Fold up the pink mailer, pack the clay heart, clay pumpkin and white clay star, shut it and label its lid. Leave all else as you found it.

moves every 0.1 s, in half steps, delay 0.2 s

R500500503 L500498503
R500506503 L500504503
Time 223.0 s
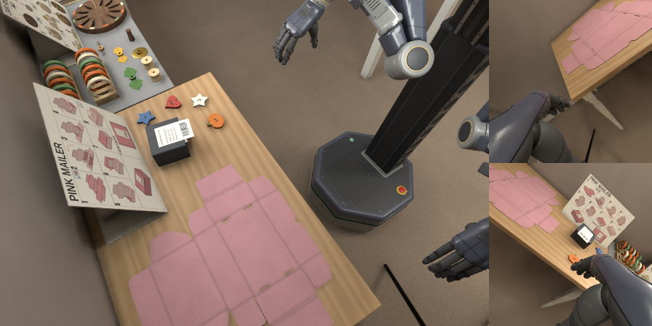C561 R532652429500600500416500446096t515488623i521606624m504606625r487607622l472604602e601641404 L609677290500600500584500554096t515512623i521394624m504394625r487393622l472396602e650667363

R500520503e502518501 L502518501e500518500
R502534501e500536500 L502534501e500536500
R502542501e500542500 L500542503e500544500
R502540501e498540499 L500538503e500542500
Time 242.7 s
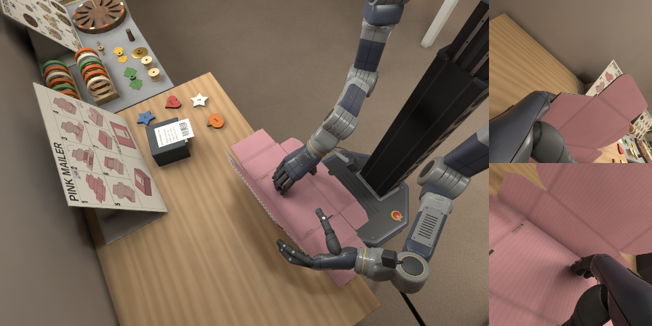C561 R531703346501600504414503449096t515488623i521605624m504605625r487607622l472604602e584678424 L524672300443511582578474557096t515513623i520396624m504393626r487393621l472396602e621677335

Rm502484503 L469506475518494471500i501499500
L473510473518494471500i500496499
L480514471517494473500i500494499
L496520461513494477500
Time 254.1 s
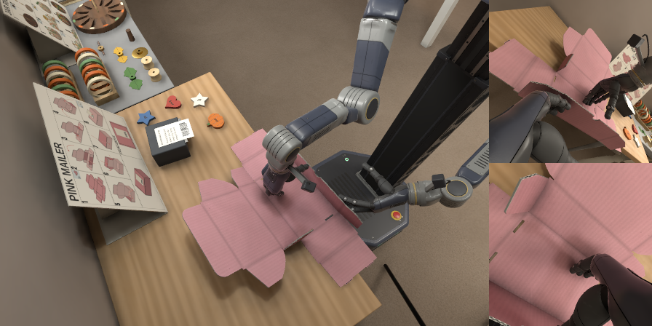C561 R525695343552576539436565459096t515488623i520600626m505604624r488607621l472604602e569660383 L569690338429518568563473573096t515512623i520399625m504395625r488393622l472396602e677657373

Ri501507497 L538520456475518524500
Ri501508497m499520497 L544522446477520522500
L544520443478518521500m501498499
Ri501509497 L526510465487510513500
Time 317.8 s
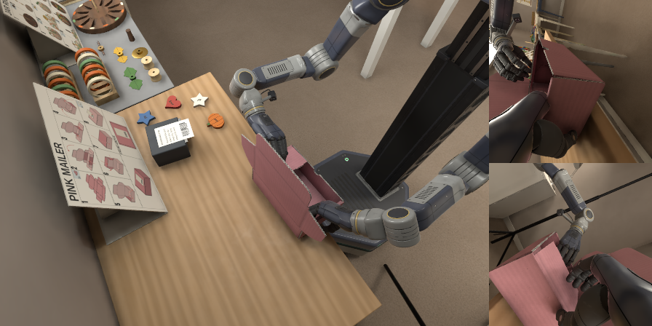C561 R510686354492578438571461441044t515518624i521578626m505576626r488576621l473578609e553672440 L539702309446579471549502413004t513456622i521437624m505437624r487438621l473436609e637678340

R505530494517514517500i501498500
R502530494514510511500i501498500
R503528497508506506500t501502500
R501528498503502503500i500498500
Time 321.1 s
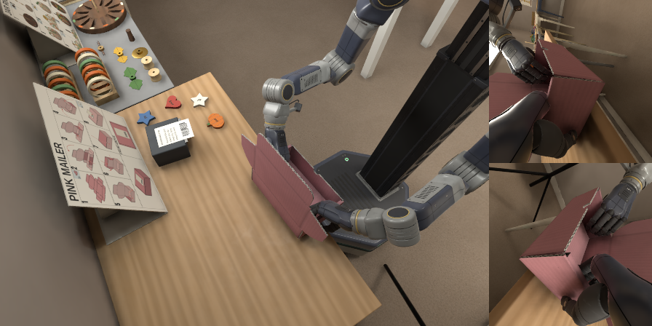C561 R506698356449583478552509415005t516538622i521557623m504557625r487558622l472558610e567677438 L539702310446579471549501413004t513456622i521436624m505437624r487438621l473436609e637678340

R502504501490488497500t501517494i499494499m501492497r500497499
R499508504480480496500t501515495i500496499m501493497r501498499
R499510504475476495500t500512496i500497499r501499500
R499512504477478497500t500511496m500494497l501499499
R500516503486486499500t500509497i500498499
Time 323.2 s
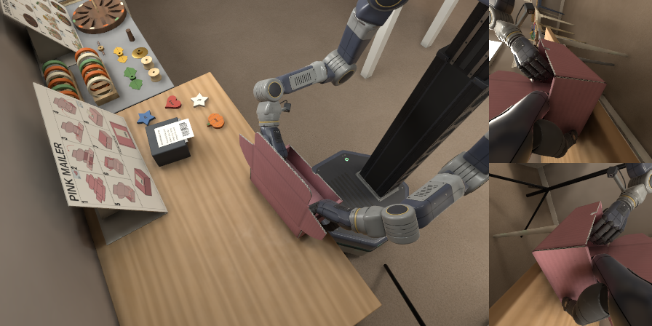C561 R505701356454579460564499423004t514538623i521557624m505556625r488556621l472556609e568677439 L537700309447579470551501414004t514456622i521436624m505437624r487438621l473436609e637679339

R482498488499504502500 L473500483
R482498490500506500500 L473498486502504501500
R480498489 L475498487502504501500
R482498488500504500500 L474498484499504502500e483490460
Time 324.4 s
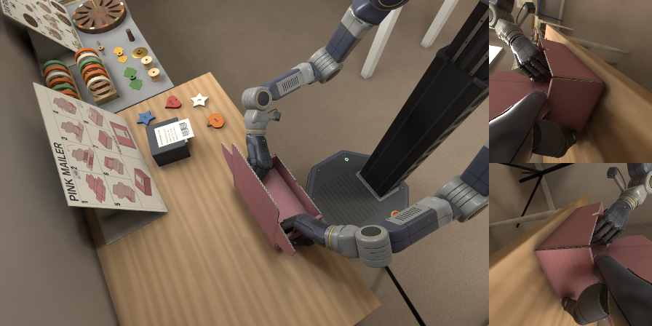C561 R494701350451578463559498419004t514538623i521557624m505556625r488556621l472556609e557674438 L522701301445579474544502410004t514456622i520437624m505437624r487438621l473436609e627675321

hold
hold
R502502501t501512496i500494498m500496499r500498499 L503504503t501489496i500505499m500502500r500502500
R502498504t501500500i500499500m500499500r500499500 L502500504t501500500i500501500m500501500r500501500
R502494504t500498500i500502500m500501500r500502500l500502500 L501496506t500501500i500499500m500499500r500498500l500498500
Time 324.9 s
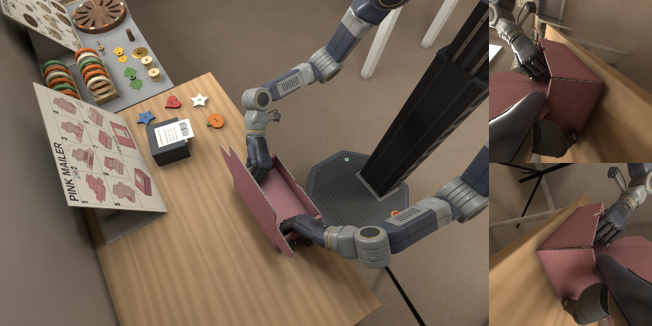C561 R494702350451579463558498419004t514538623i521557624m505556625r488556621l472556609e557674438 L522702301446580475545502411004t514456622i520437624m505437624r487438621l473436609e627675320

R500492503t500498500i500503500m500503500r500503500l500503500 L501492506t500502500i500497500m500497500r500497500l500497500
R500492503t500497500i500504500m500504500r500505500l500505500 Lt500503500i500496500m500495500r500495500l500495500
R502490504t500493500i500508500m500510499r500509500l499510500e492496506 L503492503t500513500i500491500m500491500r500492500l500492500
R512464507t501483501i500517501m500515500r500513500l498518500 L513466506t500524501i500485501m500487501r500490500l500488500
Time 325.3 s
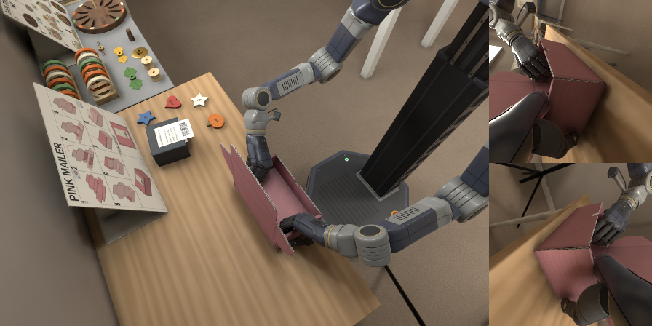C561 R494701350451579463559498419009t514534623i521559624m505558626r487558621l472558609e557674438 L522701301445579474544502410009t514459623i521435624m505435625r487436622l473434609e627675320

R521434512l500517500 L522436511t500520501i500489501m499491501r500490500
R526422516m499510500r500511500l500512500 L527422514i500496501m499496501
R526426516501502498500r500508500l502505500 L524426517501498498500t501505500i500502500
R523446513499508486500r500505500 L509454530506488492500l499499500
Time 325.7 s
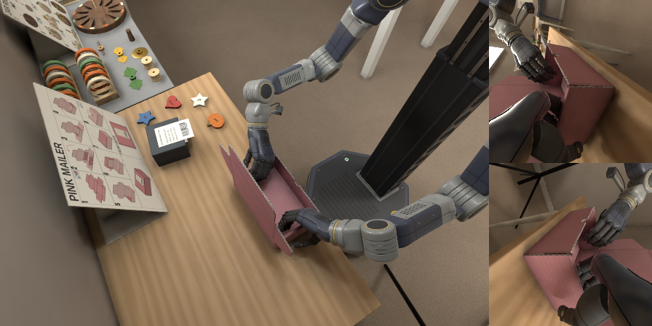C561 R496693351451579463559498419038t514521624i521574625m505572625r487570621l471575609e557674439 L524693303444579474544501410042t514479624i521421625m505423625r487425622l473422609e628675321

R521466512493512474500m500501500 L493484543513476485500
R518476512491514467500 L484496549515472481500
R515478513491516467500 L482498547515470481500
R510478513493516468500 L484500544515470481500
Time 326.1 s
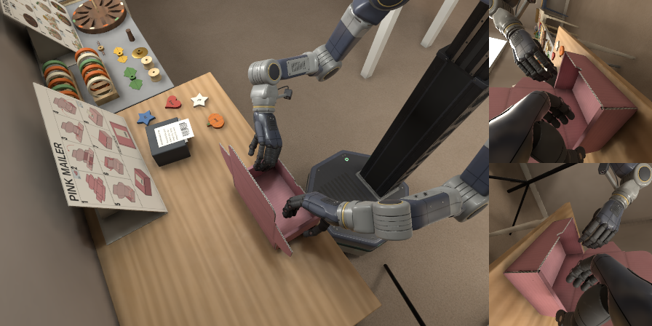C561 R501681354457582463554491416045t514517624i521577625m504577625r487578621l473580609e556673440 L527683309452583473553503415046t515483624i521423625m504423626r487422622l472421609e626675321

R506478515493516468500 L486500543517472483500
R503480515491516467500 L485500537517472483500
R500484516491516467500 L485502534515470481500
R495486516493516468500 L485510531515470481500
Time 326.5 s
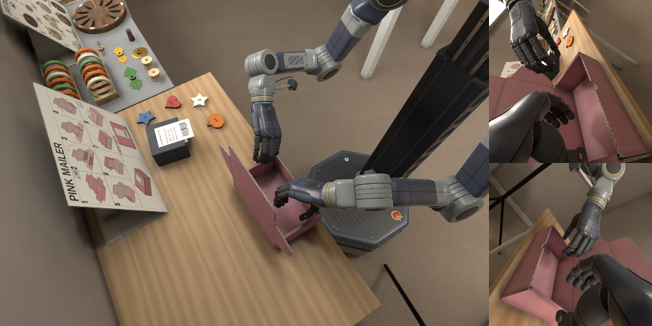C561 R504677357472588463541476412046t515517624i521577625m504577625r487578621l473580609e556673440 L524684318468591474569503427046t515484624i521423625m504423626r487422622l472420609e621674320

R491486514493516468500 L483518527517470483500
R490488512493516468500 L481528523515470484500
R489490514493516468500 L481538520514472483500
R483494514490516468500 L480544518515472481500
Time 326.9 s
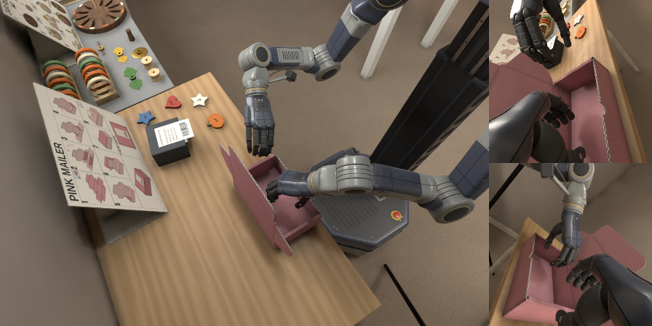C561 R503673360492591459519461410046t515517624i521577625m504577625r487578621l473580609e556673440 L520686326489598482585500448046t515484624i521423625m504423626r487422622l472420609e614672319

R477496515490516468500 L481546513515472484500
R475496515493516468500 L488538505509484492500
R470496517493516468500 L497530500
R466496519493516468500 L501528498500500500500
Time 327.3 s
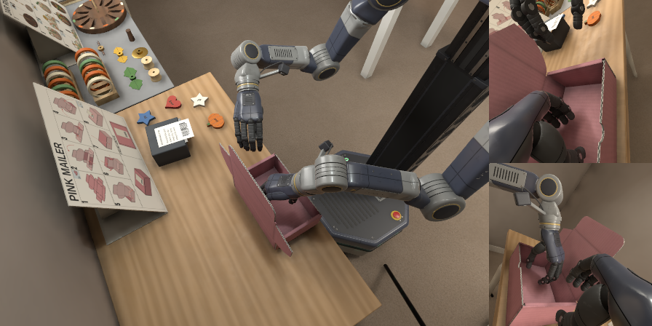C561 R500672363509587452497452412046t515517624i521577625m504577625r487578621l473580609e555673440 L516696330506600492594492467046t515484624i521423625m504423626r487422622l472420609e609670320

R464498519493516468500 L501526498
R460500517493516468500 L503520500
R459500515491516470500 L507518504
R456500516491516470500 L512524505m500500499
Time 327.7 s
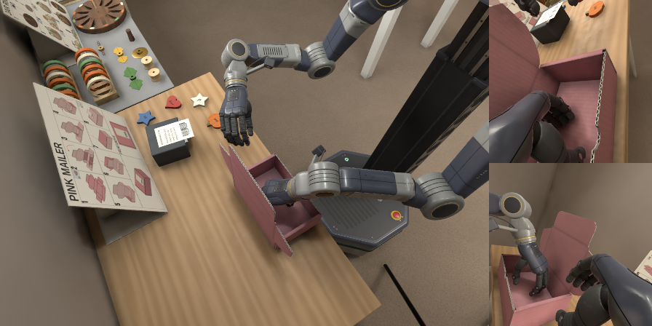C561 R494671367523581447477451416046t515517624i521577625m504577625r487578621l473580609e551671441 L515702330508600494595491469046t515484624i521423625m504423626r487422622l472420609e609671321

R456502513493516468500e474486507 L513528506500500497500i501498501m500499500
R456504510493516468500 L515528504
R457506509493516468500
R458506504493516468500 Li502498501
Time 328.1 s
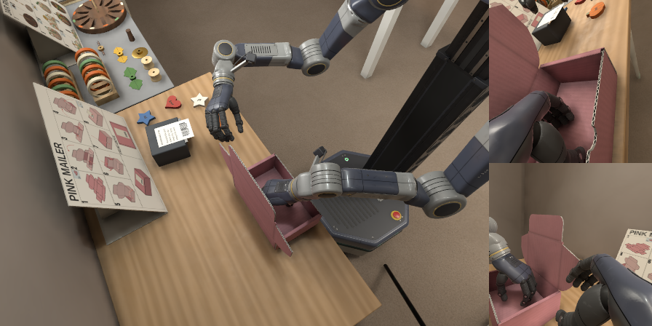C561 R483671370536569437453455424046t515517624i521577625m504577625r487578621l473580609e546668442 L515703331504600494595495469045t515484624i520424624m504423625r487422622l472420609e611671322

R462506500493516468500 Li503498501
R463506495493518468500
R465506486493516468500 Li503497502
R462508474491516470500
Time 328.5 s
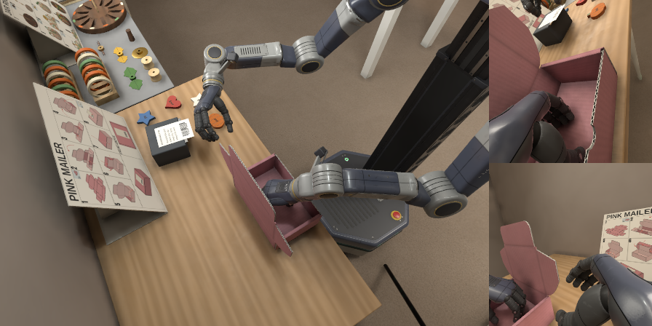C561 R474672371544554428434466433046t515517624i521577625m504577625r487578621l473580609e541666441 L515703331503600494595496469045t515484624i520424625m504423625r487422622l472420609e612672322

R458510463491516470500
R460512454493516468500
R467512449493518468500 Li503496501
R481512451493518468500
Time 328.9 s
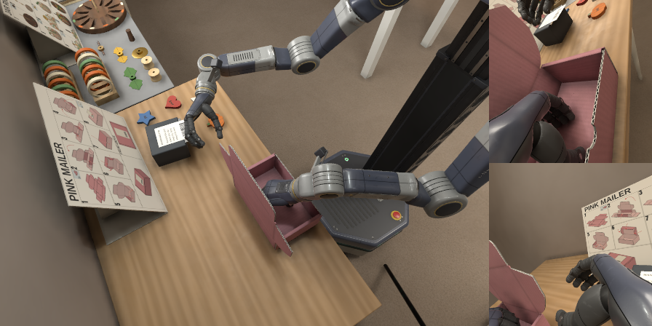C561 R465673365546538420420480444046t515517624i521577625m504577625r487578621l473580609e537663438 L515703330503600494595496470045t515484624i521424625m504423626r487422622l472420609e612672322

R495510452491514470500
R519506448492506481500
R539502449494498492500 Li502496501
R547500477497494497500e525518505 Li502495501
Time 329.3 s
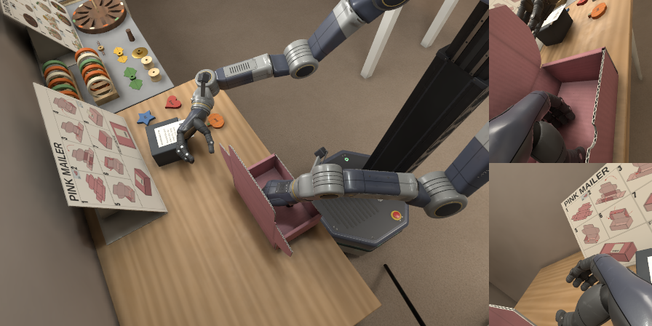C561 R460675354544522413411498455046t515517624i521577625m504577625r487578621l473580609e535662432 L515703330503600494595496470045t515484624i521424625m504422626r487422622l472420609e612672322

R548500508498494499500
R549498519
R553498515500496500500t501499500
R553498502t502498500
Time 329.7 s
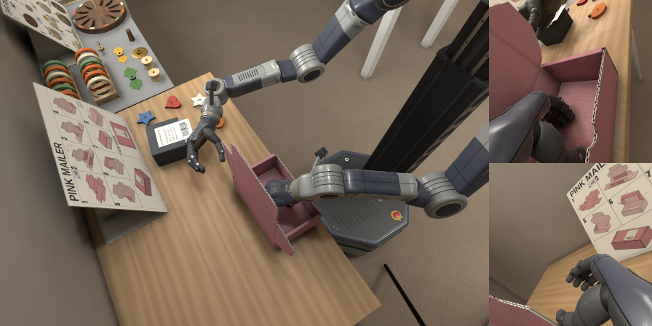C561 R470675349547518413412500452045t514517624i521577625m504577625r487578621l473580609e541667432 L515703330503600495595496470046t515484624i521423625m504422626r487422622l472420609e612672322

R551500488t502496500
R548500472500498500500
R540500460t502494501 Li502494501
R531500453500500500500t503493501
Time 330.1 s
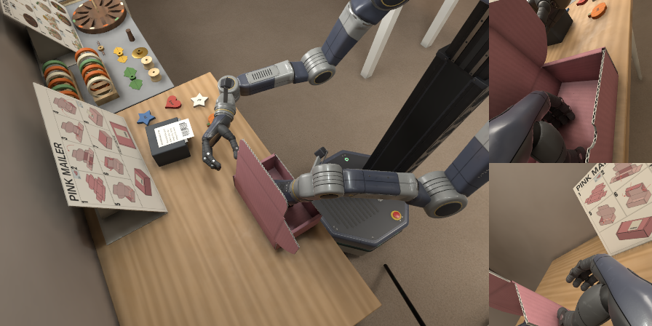C561 R480675350548518414413500451042t514520624i521577625m504577625r487578621l473580609e551672434 L515703330503600494595496470045t515484624i521424625m504422626r487422622l472420609e612672322

R519502448500504500500
R506502448500506500500
R496500455500506500500
R485500459500506500500
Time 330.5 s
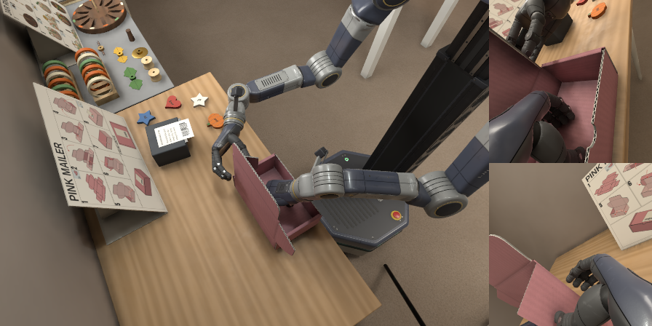C561 R487675341548517414412500452048t516514625i521577625m504577625r487578621l473580609e555673432 L515703330503600494595496470046t515484624i521423625m504422626r487422622l472420609e612672322

R481502464500508500500t500502500
R487500479
R497500497t499504500
R511500524500496500500t499505500 Li502494501
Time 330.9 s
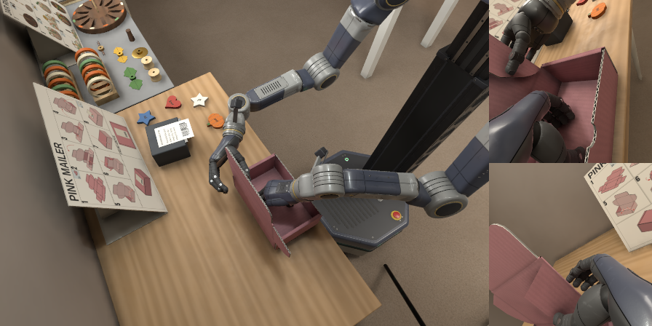C561 R484675332544517412410500455050t516512625i521577625m504577625r487578621l473580609e552672429 L515703330503600495595496470046t515484624i521423625m504422626r487422622l472420609e612672322

R522500549500492500500
R510500560500494500500t499505500
R492500563500496500500
R473500558e485494519
